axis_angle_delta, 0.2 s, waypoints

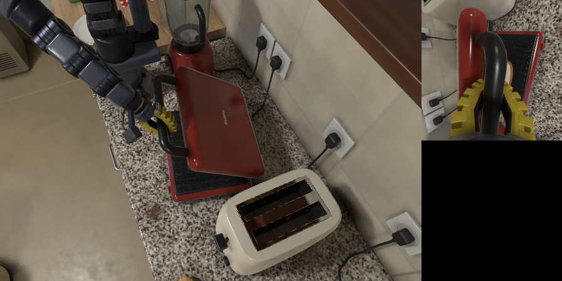R 355 42 242, 34 50 -80, -20 -79 -58, 1. Camera 715 -17 818, -44 21 -87, 40 92 2

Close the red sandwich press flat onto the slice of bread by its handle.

position: -1.3 -4.6 -8.1; rotation: -0.87 0.40 -0.28 0.5; gripper: 0.0
